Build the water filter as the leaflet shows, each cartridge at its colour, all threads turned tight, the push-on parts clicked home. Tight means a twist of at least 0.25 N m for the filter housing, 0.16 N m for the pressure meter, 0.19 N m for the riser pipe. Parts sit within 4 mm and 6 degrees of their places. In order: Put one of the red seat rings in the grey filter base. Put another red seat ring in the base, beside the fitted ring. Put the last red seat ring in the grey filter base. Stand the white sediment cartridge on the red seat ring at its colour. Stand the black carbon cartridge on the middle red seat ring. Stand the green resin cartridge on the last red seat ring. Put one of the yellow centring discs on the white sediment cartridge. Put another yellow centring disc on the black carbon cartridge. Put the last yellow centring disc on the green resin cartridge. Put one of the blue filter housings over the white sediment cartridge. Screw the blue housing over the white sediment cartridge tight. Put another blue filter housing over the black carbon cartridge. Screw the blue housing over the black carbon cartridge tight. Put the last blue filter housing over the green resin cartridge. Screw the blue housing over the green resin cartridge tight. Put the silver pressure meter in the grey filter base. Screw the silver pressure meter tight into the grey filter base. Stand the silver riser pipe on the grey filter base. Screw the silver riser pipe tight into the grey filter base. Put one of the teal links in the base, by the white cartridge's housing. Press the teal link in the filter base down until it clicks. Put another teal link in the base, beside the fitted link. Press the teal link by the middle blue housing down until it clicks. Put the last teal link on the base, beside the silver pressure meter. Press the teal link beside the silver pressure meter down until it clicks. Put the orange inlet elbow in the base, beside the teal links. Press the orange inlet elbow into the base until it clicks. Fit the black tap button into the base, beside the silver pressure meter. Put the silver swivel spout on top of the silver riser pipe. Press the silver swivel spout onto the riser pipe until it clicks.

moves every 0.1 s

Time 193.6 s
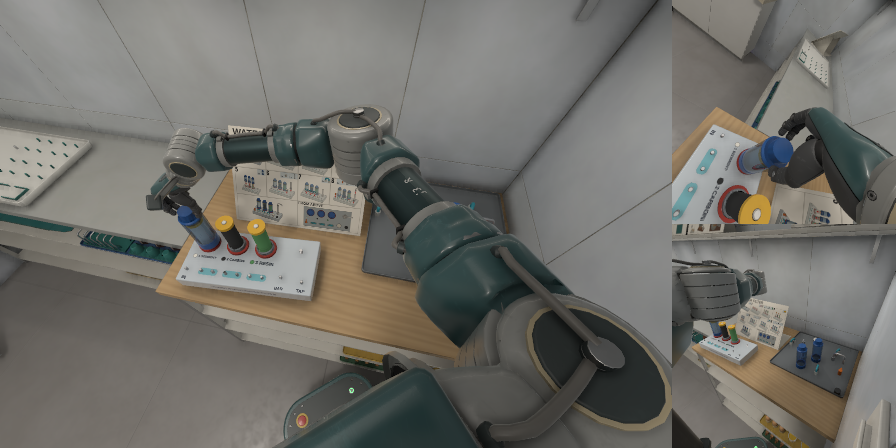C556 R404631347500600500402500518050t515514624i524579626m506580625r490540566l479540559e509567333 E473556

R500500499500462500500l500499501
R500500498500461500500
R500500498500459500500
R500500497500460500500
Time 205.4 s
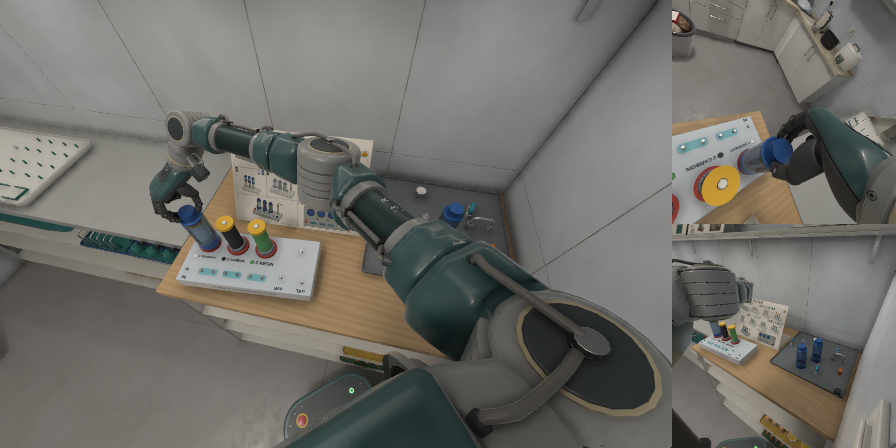C556 R404631347500600500414500449035t515521625i524570626m506571626r490540566l478539559e496574325 E473556

Rt500499500i500493500m500499500
R500500498500503500500t501505499i499497499m500496498
R499500499501517500500t501512497i499494498m500492497r500500497l501501498e517500508
R500500500501532500500t502514497l501501497
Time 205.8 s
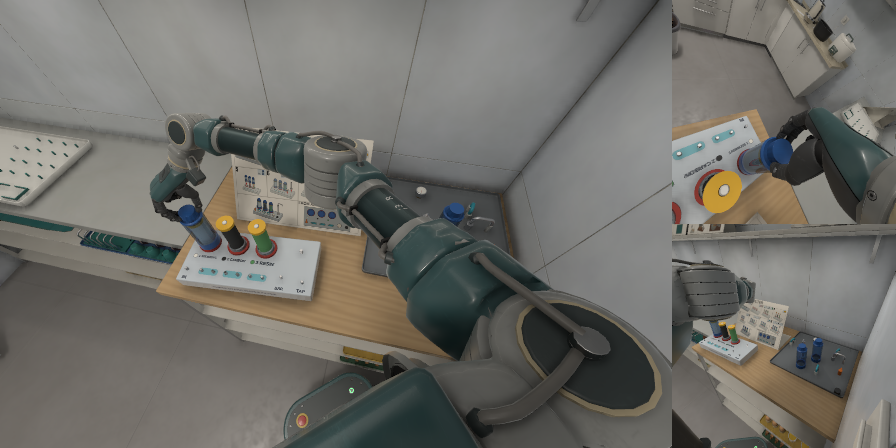C556 R404632347501600500410501457034t514520625i524569626m506569625r490540565l478539559e498574327 E473556

R500499500501540501500m500495498r500500497
R500499499500541502500t501514497m500494498r500500497l501500498
R499499499500540501500t501515496i499492498m500492497r500500497l501500498e514496506
R499499499500541501500t501517496i498491498m500491497l500500498e506509500
